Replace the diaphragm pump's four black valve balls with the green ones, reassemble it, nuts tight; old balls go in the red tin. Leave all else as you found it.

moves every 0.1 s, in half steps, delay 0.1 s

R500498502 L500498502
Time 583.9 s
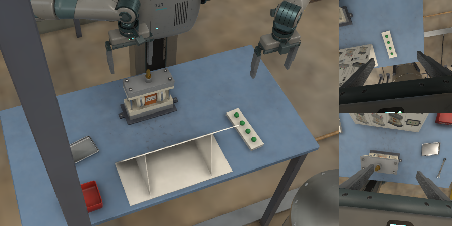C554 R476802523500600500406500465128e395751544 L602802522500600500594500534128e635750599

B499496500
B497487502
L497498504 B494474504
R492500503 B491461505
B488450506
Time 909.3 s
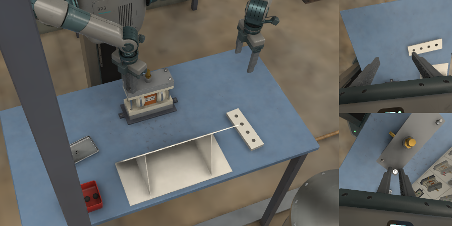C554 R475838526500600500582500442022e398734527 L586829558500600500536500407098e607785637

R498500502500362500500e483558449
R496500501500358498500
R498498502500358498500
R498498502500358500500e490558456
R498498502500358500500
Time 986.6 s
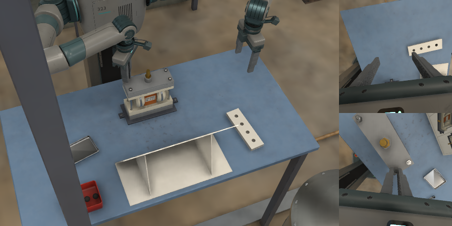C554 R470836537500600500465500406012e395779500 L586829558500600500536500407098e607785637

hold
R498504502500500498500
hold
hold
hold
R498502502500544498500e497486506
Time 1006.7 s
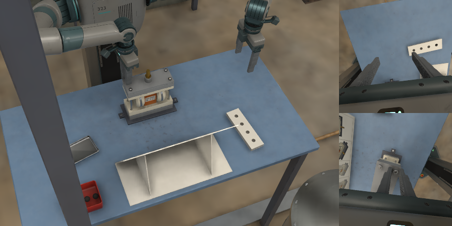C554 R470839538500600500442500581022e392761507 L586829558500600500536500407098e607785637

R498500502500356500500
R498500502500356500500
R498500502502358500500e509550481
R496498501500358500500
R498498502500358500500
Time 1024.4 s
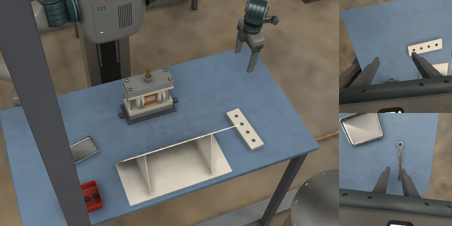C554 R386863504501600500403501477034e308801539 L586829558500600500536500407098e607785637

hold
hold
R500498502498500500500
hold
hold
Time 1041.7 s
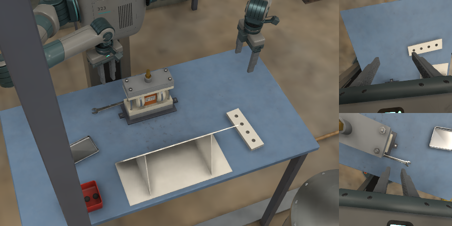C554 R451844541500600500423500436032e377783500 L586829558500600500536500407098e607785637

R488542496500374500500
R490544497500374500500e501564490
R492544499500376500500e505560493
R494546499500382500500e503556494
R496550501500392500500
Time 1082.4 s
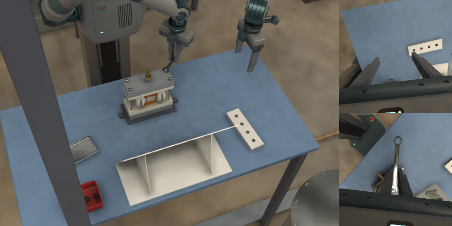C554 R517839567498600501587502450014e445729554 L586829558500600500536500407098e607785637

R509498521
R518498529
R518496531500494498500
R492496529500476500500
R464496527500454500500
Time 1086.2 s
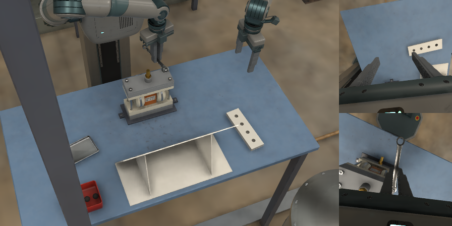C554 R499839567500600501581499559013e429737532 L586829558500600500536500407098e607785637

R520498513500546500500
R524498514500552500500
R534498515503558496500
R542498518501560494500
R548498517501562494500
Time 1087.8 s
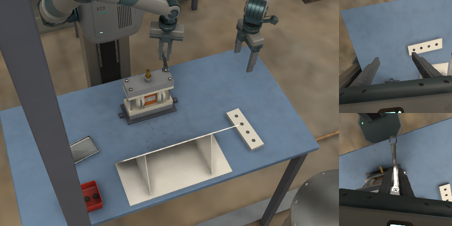C554 R507839569496600500600504493018e440731546 L585829558500600500536500407098e607785637

R503496505501470490500
R495496503501460492500
R491496507501466494500
R492498515501480496500e493498493
R495498523e501494506
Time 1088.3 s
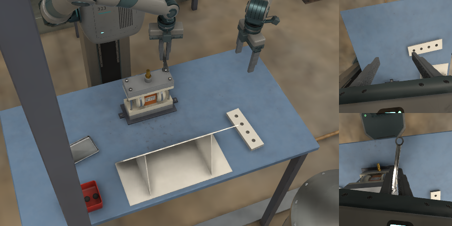C554 R506839570499600500599501516013e437732542 L587829558499600500536500407098e607785637

R498496530
R498484526
R497460518
R497428508500496500500 L486488496498500500460
R496400501502494500500 L471470490496502499460
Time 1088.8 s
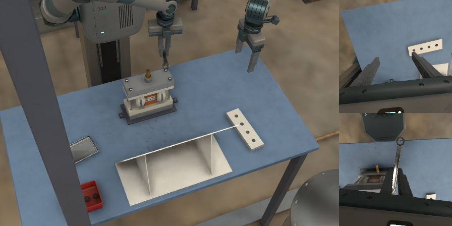C554 R506837574500600500598500518013e437730545 L586829558500600500536500407098e607785637

R484390488502480500500 L449446478488508502460
R463396464502460500500 L430424468475514505472
R440414437500440500500 L413412459462522509500
R423436414500430500500 L401404456454526510500e495478509
R413454403500426500500 L394406452452528511500e496482512
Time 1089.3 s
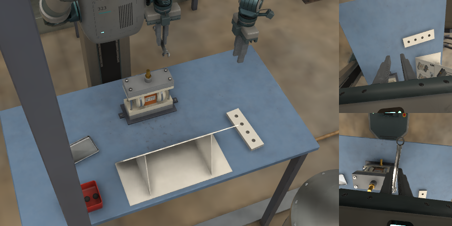C554 R502817570500600500593500536013e425728540 L577819554497599489530490405030e606781635

R410466398500424500500 L386412451450528513500e497484510
R408472398500424500500 L378422452450528513500
R408472398500424502500 L369434453450528513500
R407474400500426502500e402558439 L363448454450528513500
R408472398498426502500e404556450 L357464455450530513500
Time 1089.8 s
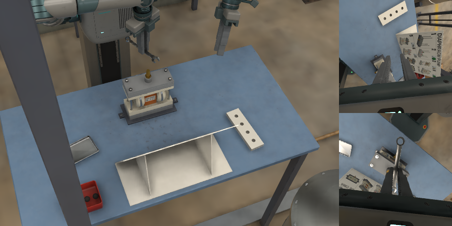C554 R485810549501600501562499578013e403738523 L554802543485589458514460410030e605778637

R408474398498426500500e405558456 L355476457450530513500
R408472398500424500500e411562459 L352484459450530513500
R408472398500424502500e414562465 L352486459450530513500
R408472398500424502500e421560471 L352488459450530513500
R408474398498424502500e424552479 L352488461450530513500
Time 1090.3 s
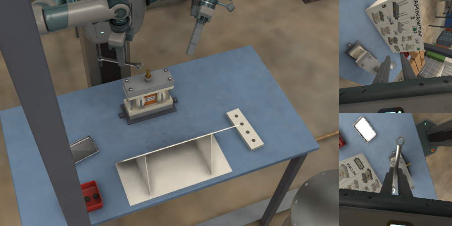C554 R465804526500600501509499600013e380752513 L523797533466566433501429430030e605781630

R408474398500426500500e424534495 L352488465448530513500
R408472398500426500500e426516508 L351488467448530513500
R408472398500426500500e428496522 L351490469448530513500
R413472403498428500500e437484529 L351488469450530513500
R420474410498432500500e450484527 L353490469450530513500
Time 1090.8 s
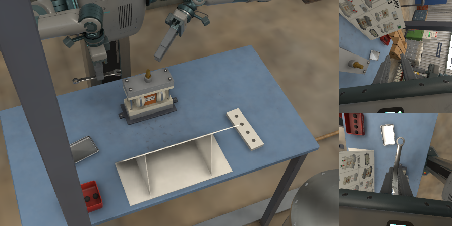C554 R448799507500600501462499593013e367756513 L497795526450540424496410456030e603785617

R432478424498446500500e463488521 L356490463450530513500
R444480437498462502500e475488519 L361492458450530513500
R462486458498478502500e486488514 L370496451454526512500
R479490477498488502500e495490509 L384500447464520509500
L404504450475512507500
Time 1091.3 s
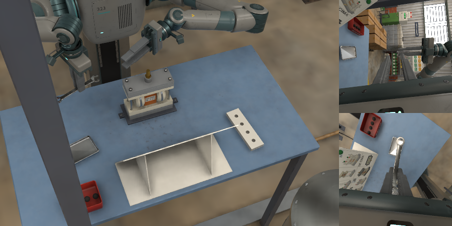C554 R435795491500600501432499573013e358753518 L468793517432510428497401489030e593804590

L428506455
L450506467
hold
hold
hold
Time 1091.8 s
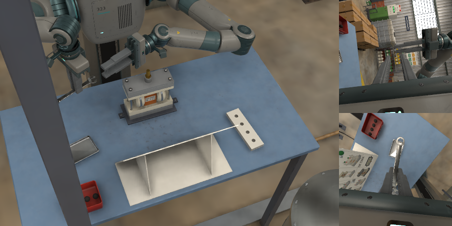C554 R433795490500600500430499572013e358752519 L453794508428501431499400500030e581815576

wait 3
R499498504
L501498504
L503498505
L505498505
hold
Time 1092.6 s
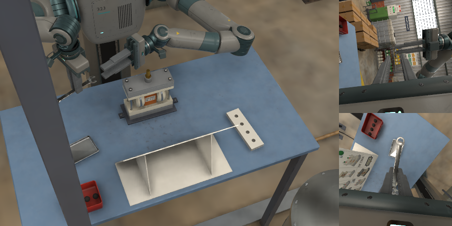C554 R433795490500600500430499572013e358752519 L453794508428500431500400500030e581815575

hold
hold
L483500490
L465500473
L447500458
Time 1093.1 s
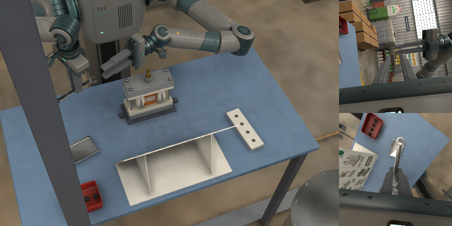C554 R433795490499600500430499572013e358752519 L452794508428500431500400500030e581815576

L442500451
L448498456
L460498466
L476498482
L491498495
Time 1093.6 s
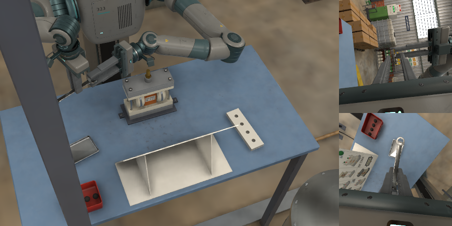C554 R433795490500600500430499572013e358752519 L442795498428501431499400500030e571816566

hold
L502498502
L502498502500500500470
hold
hold
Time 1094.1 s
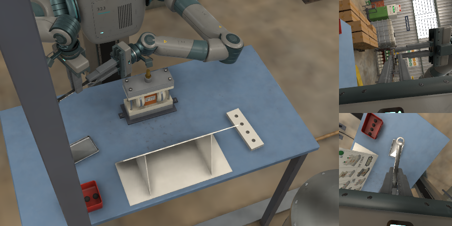C554 R433795490500600500430499572013e358752519 L441795498428500431500400500006e569816565

hold
hold
R501496504500500500500 L501498504500500500500
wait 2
R501496504500500500527
hold
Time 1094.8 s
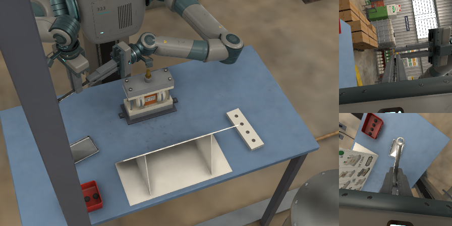C554 R433795490500600500430500572013e358753519 L441795498428500431500400500005e569816565

hold
R502498502
L502498502516500516500
L502498502546500545500
L500498502574500573500
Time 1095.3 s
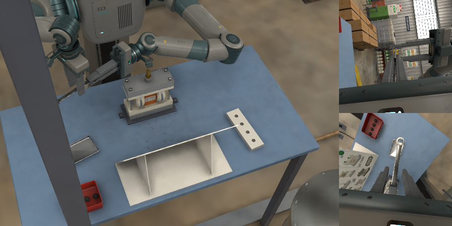C554 R433795490500600500430500572040e358752519 L441795498428501431503400496005e569816565

L499496504592500590500
L501496504597498597500
L501496504599498597500
L501498504599498597500
L502498502599500597500
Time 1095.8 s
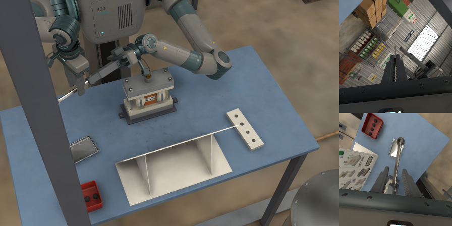C554 R433795490500600500430500572040e358752519 L441795498428501431556442441005e560838563

L502498502599500597500
L502498502599500597500
L501498504597498597500
L501498504599498597500
L499500504500500500500
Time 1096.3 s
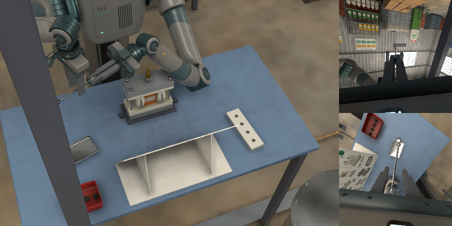C554 R434795490500600500430500572040e358752519 L442794498428500431567522430005e541859563

hold
hold
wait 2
L500498502500500500500
Le514492502
Le522484501
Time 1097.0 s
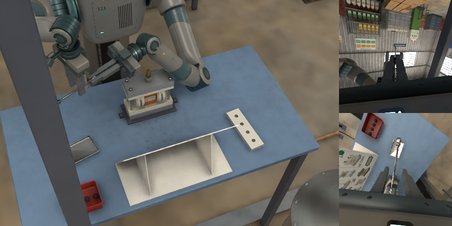C554 R434795490500600500430500572040e358753519 L443794497428500430568524431005e541859563

Le530478500
hold
hold
hold
hold
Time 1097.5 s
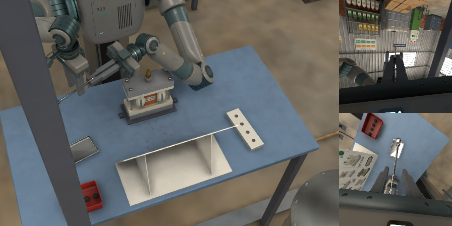C554 R433795490500600500431500572040e358753519 L442794497428500430568525431005e544857562

hold
Le526478502
Le558444502
Le584412504
Le592394507
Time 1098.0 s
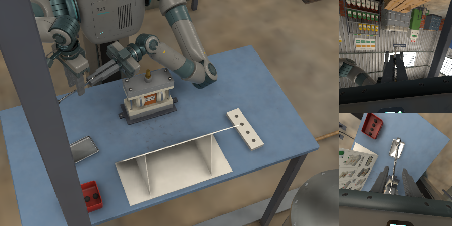C554 R433795490500600500430500572040e358753519 L442794497429500430568524431005e548853563

Le584384508
Le575382511
Le563382511
Le559384514
Le548382515
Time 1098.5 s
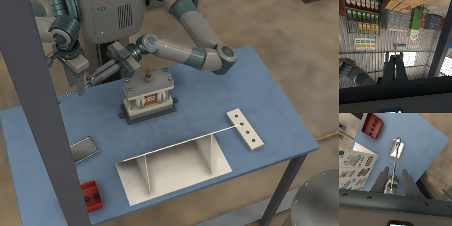C554 R433795490500600500430500572040e358753519 L442794497429500430568524431005e566827564

Le540384516
Le528392514
Le522392515
Le512400514
Le508398515
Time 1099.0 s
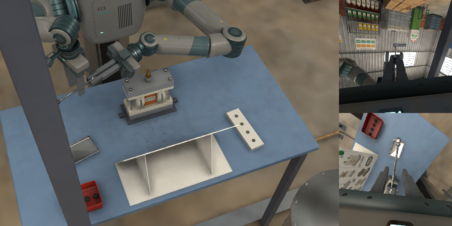C554 R433795490500600500431500572040e358752519 L442794497428500430568524431005e571809566

Le502404514
Le498402516
Le493402517
Le490408517
hold
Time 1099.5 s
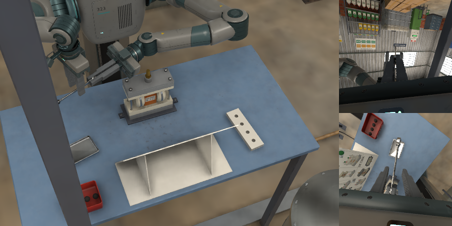C554 R433795490500600500430500572040e358753519 L442794497428500430568524430005e572789569

hold
hold
hold
hold
hold
L499498504512500512500
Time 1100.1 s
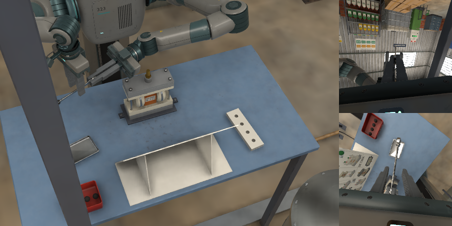C554 R433795490500600500430500572040e358753519 L443794497428500430568524430005e570781571

L499498504523500523500e505526495
L499498504532500533500
L501498504535500535500
L501498504535500535500
L501498504537500536500
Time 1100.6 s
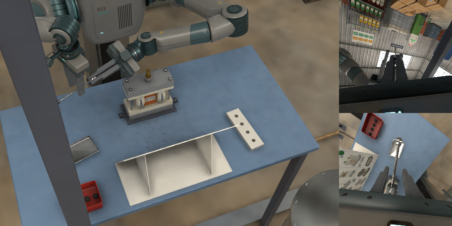C554 R433795490500600500430500572040e358753519 L442794497428501430562547437005e571785570

L499498504537500538500e505546493
L499496504535500537500
L499498504535500537500
L499498504533500535500
L499498504525500526500
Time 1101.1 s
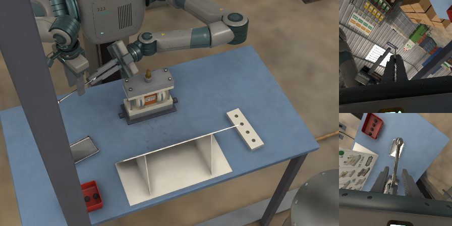C554 R433795490500600500430500572040e358753519 L442794497428500430546576453005e572793569

hold
hold
hold
L501498504509500509500
L501498504520500519500
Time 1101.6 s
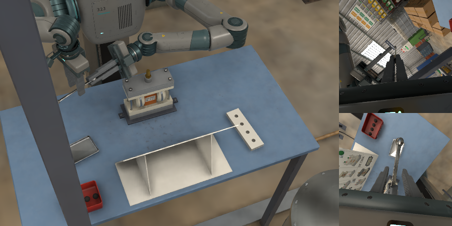C554 R433795490500600500430500572040e358753519 L442794497428500430539583460005e572798568

L499498504527500526500
L499498504528500528500
L499498504528500528500e493556491
Re505500497 L499498504530500531500
L499496504530500531500e489570490
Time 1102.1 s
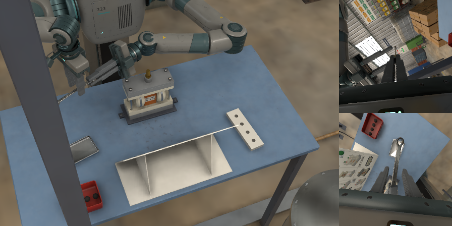C554 R433795490500600500430500572040e358753519 L442794497428501430524594477005e571804567

L499498504530500531500e489574492
L499496504528500530500e485582492
L499496504526500528500e479582491
L501500504519500521500
hold
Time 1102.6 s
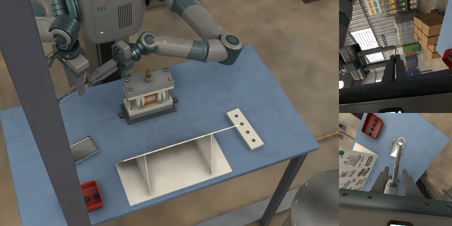C554 R433795490500600500431500572040e358753519 L441795498428501430502600499005e568820564

hold
hold
hold
R501500504503500496500
R502504502505500495500
R500504502
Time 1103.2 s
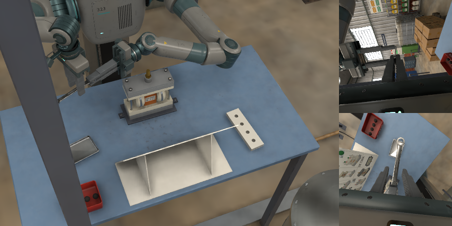C554 R433795490500600501430500572040e358753519 L441795498428500430500600500005e567822564

R500502502503500496500
hold
hold
hold
R501498504500500500460
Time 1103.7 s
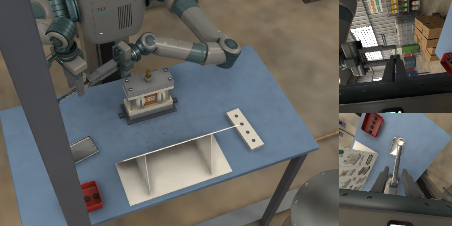C554 R433796490503600503430500572040e356754519 L441795498428500430500600500005e567822564

hold
hold
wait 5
R505496505
hold
hold
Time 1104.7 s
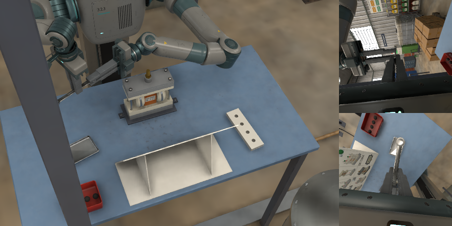C554 R433796490503600503430500572013e356754519 L442795498428500430500600500005e567822564

hold
L497498504
R503498505
hold
L497498504500502500525
hold
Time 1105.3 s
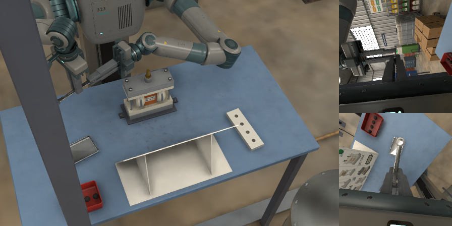C554 R434796490503600503430500572013e357754519 L442795498429500430500600500005e567822564

hold
hold
L509498509
L527496526
L548494545
